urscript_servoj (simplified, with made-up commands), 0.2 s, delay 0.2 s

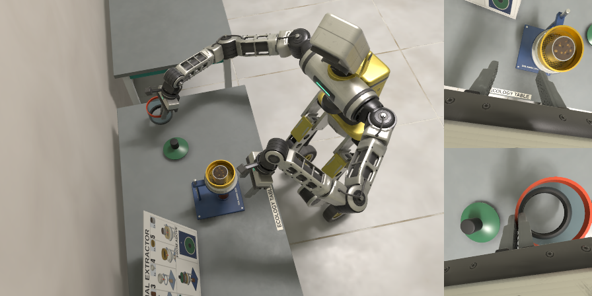R joints 69 45 -55 69 -120 81 21, 618 -364 110, 39 -3 -92, -8 -100 0, 4. L joints 84 34 -54 94 -109 101 32, 539 151 269, 41 -15 -90, -34 -94 0, 64. Torso joints 321. Base. Camera 839 631 1482, -22 -46 -86, -86 52 -6
right: servoj([1.2052, 0.7936, -0.9625, 1.2118, -2.0861, 1.4097, 0.3715])
right: rq_move(246)
left: servoj([1.4747, 0.5971, -0.9507, 1.6382, -1.8944, 1.7633, 0.5506])
left: rq_move(107)
set_torso([0.321])
set_base([0.000, 0.000, 0.0000])

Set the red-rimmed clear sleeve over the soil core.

right: servoj([1.3308, 0.7359, -0.9528, 1.3349, -2.0349, 1.5846, 0.3882])
right: rq_move(255)
left: servoj([1.4332, 0.7717, -0.8926, 1.7176, -1.8365, 1.7566, 0.4634])
set_base([0.000, 0.000, -0.0003])
